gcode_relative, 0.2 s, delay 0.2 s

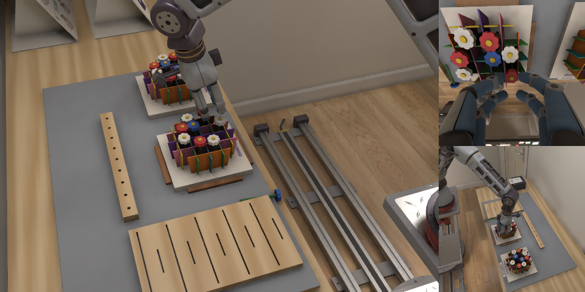R 624 -438 115, -25 -1 -97, 0 -100 1, 20, tips 18 -18 147, 18 18 147, -18 15 147, -18 -16 147. Base. Camera 862 333 777, -23 -68 -70, -95 32 0

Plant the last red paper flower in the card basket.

G91 G1 X0.0 Y0.0 Z0.0 A0.0 B0.0 C0.0 S16.7
